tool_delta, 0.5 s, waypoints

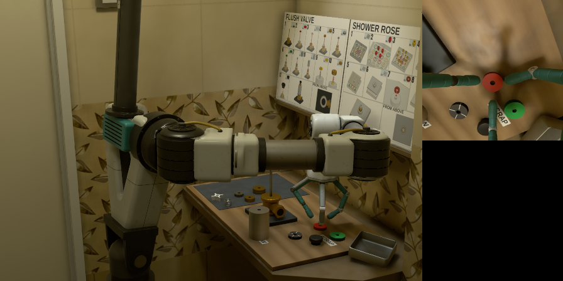R 296 709 1567, 0 100 0, 79 0 -62, 45, tips 0 -29 167, 25 14 168, -25 15 167. Camera 727, -1 27 96, 100 2 0

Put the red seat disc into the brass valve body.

R500501525500500500501t500500500i500499500m500500500
